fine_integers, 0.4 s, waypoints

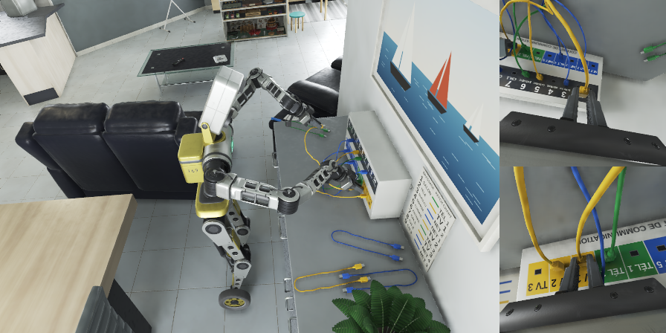R 676 -117 1006, 72 -1 -70, 0 100 -1, 15. L 530 161 1183, 72 1 -70, 0 100 1, 15. Base. Camera 261 -1130 2114, -5 74 -67, 99 -2 -10
67589,-11654,100644,-35,23424,-117,1473,53020,16053,118334,-1,23439,96,1472,0,0,0

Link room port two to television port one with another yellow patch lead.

67595,-11650,100833,-29,23301,-105,3149,53154,16075,118252,0,23452,90,0,0,0,0
